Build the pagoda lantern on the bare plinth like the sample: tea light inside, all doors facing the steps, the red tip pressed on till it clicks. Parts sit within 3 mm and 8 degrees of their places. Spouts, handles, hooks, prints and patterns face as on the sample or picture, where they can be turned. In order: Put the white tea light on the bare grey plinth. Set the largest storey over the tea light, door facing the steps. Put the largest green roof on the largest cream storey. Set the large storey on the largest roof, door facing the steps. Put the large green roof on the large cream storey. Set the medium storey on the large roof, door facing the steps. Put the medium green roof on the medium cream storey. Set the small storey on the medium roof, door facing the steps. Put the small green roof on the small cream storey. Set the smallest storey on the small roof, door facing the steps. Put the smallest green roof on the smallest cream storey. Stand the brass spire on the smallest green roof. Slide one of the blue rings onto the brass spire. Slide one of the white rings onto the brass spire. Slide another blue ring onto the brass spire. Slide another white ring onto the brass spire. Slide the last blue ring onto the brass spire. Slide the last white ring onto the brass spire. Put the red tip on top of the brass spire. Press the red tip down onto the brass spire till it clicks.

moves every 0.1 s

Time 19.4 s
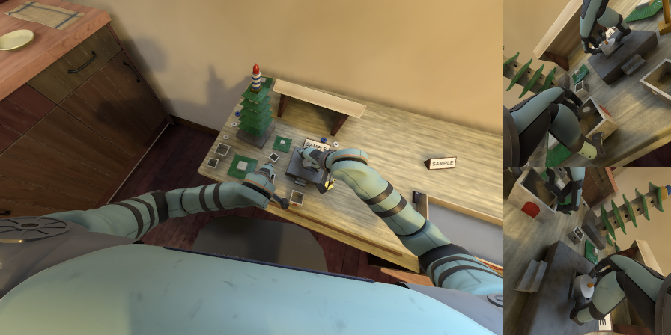C565 R549641318518597515439499579024t513514591i514563591m505537556e605609241 L510643302500600500476500403034t513493594i513429593m505463562e432618273 E508558

R499498499t499496500i499505500 L500497499t500490500i501510499
R499491499t500496501i499507500m500499503 L500490499501501500500t500489499i501510498m500500497
R501483499t501498500m500499504 L500482499501502500500m500500497
R509477499499497501500i500502500m500500505 L502478500500507500500
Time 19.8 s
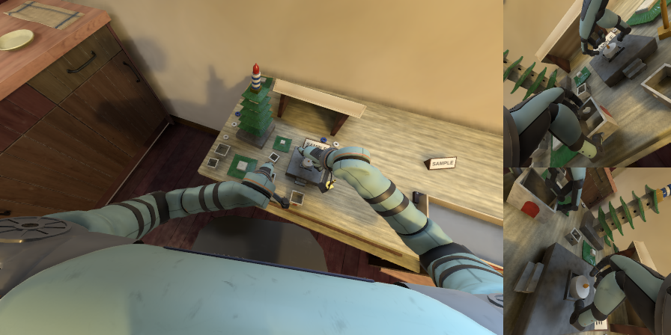C565 R549637318518597515439499579032t512509591i513571591m505536559e605608241 L510639301500600501475501403032t513492594i513431593m505463558e433618272 E508558

R518475499498493502500i500499500m500500503 L505478502500514500500t501490499m500500497e499491519
R526482499497488503500m500500502 L508482504500517500500e496486527
R531491500496484504500e528472494 L509485504500518500500
R533497500495483504500 L511487504499519500500m500500498
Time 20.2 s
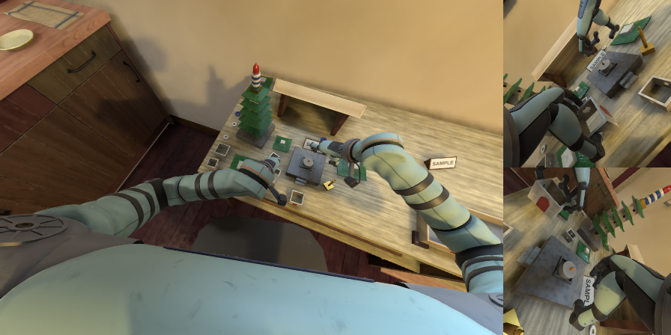C565 R558630318513598514429500570031t513509591i513570591m505536562e617597241 L513632303500600500456500410032t513492594i513431593m505463556e432613282 E508558

R533499499495484503500 L511489504499519499500
R534499499495484503500 L512490505500519499500
R533500499495483503500 L512491506500519499500m500499498
R533501500495483503500 L513492505499519499500
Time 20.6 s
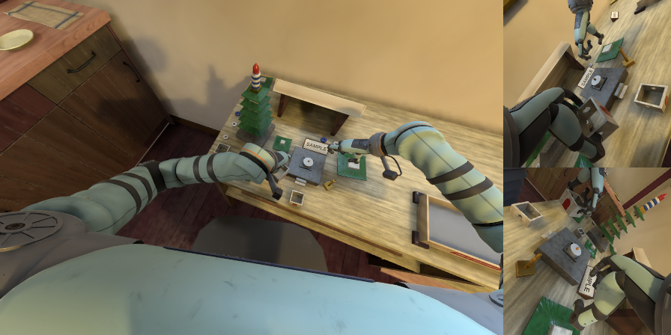C565 R573630318505600509413500550031t513509591i513570591m505536562e624587240 L519628305500600500432500427032t513492594i513431593m505463554e431606291 E508558

R532502500495483502500 L513493506499518500500
R529504499495485502500 L513494506500518500500
R526505499495488501500 L514495505500519499500
R517506499497492500500 L514495505500519499500
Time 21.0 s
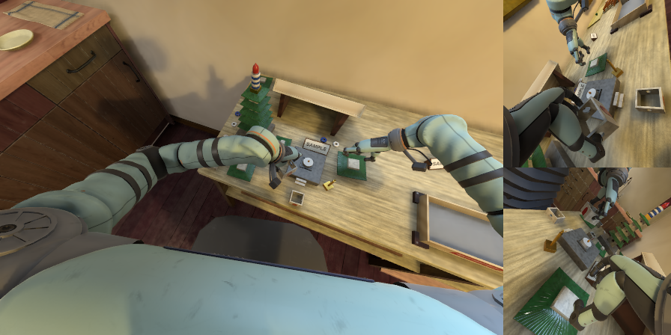C565 R587633318500600502404499528031t513509591i513570591m505536562e625583243 L525626308500600499414499449033t513492594i513431593m505462553e433600298 E508558

R508507499 L513495506500518499500
R503504499 L513495506499519499500
L514496506499519500500
R499499499500500500500 L514496506500519500500
